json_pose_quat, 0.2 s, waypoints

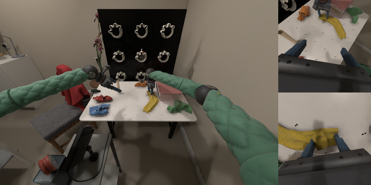R 990 -82 19, -7 -7 -100, 93 36 -9, 61. L 776 193 227, 41 -58 -71, -87 -49 -10, 110. Base. Head 2 36. Camera 152 7 636, 80 3 -60, 4 -100 0
{"right": {"position": [0.990, -0.082, 0.019], "rotation": [0.011, -0.566, -0.823, 0.048], "gripper": 0.061}, "left": {"position": [0.776, 0.193, 0.227], "rotation": [0.153, 0.788, -0.482, 0.352], "gripper": 0.110}, "base": [0.000, 0.000, 0.000], "head": [0.035, 0.630]}

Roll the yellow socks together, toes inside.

{"right": {"position": [0.994, -0.080, 0.017], "rotation": [0.013, -0.565, -0.823, 0.051], "gripper": 0.058}, "head": [0.034, 0.628]}
